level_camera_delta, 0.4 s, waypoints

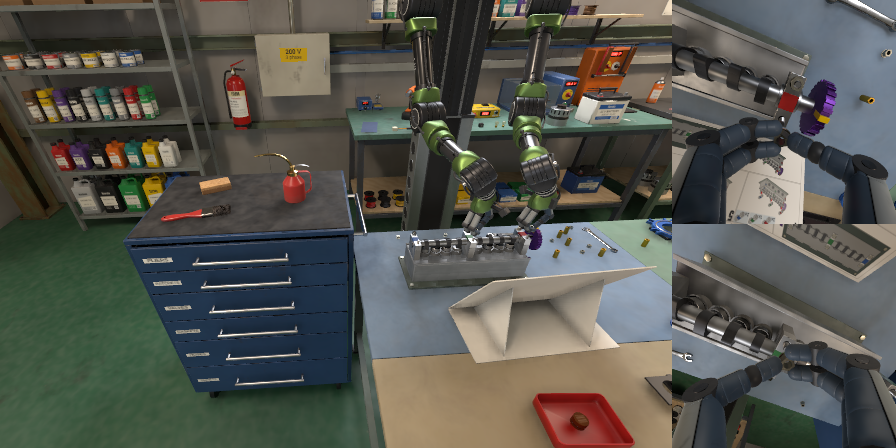R 449 614 861, 0 100 0, -82 0 -57, 3, tips 0 -10 129, 12 10 131, -12 10 132. L 636 614 870, 0 100 0, 95 0 32, 4, tips 0 11 128, 12 -10 131, -12 -10 130. Base. Camera 802, -1 56 83, 100 2 0

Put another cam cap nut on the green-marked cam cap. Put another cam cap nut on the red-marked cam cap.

R499507499496500504497t500504498i500496498m500495496 L499509499497500508496t500498499i500504498m500503499 B500500500
